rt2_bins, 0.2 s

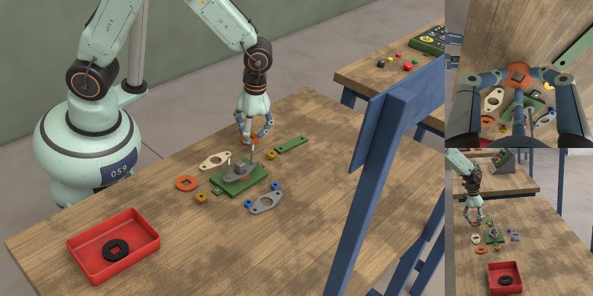R 361 220 49, 0 1 -100, 99 -13 0, 42, tips 0 -29 146, 25 14 146, -26 14 146. Base. Camera 911 -649 791, -47 63 -61, 78 62 5

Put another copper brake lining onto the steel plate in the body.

0 130 123 162 128 128 128 207 128 129 126 126 126 126 130 127 126 128 128 128
